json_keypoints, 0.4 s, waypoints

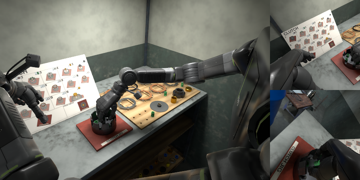R 526 -78 830, 14 -2 -99, 37 93 4, 11, tips 15 28 124, 15 66 126, 7 43 73, -10 40 69, -21 39 58. L 594 148 1013, -17 -30 -94, -87 49 0, 96, tips 15 12 123, 21 -106 124, 4 -106 125, -13 -107 122, -28 -104 102. Base. Camera 132 371 1349, 41 -74 -52, -87 -50 2
{"right": {"points": [509.0, -75.9, 948.7, 519.9, -92.5, 829.3, 531.7, -63.4, 830.4], "thumb": [15.1, 28.3, 124.2], "index": [14.8, 66.0, 125.8], "middle": [6.7, 43.3, 72.6], "ring": [-10.0, 40.1, 68.7], "little": [-21.4, 38.9, 58.1]}, "left": {"points": [614.4, 183.3, 1125.7, 543.5, 175.8, 1013.0, 644.8, 119.3, 1012.8], "thumb": [15.0, 12.0, 123.1], "index": [21.1, -105.7, 124.2], "middle": [4.0, -106.2, 125.3], "ring": [-12.6, -106.9, 121.5], "little": [-28.1, -104.4, 102.2]}, "base": [0.0, 0.0, 0.000]}

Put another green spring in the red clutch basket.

{"right": {"points": [488.0, -97.2, 998.6, 497.1, -116.4, 879.3, 512.3, -86.6, 880.4], "thumb": [15.1, 25.3, 124.2], "index": [14.8, 68.0, 124.8], "middle": [6.7, 43.5, 73.2], "ring": [-10.0, 40.1, 67.7], "little": [-21.2, 39.1, 59.8]}, "left": {"points": [612.8, 182.4, 1126.7, 542.4, 175.2, 1013.8, 643.8, 119.0, 1013.7]}, "base": [-0.1, 0.4, 0.001]}
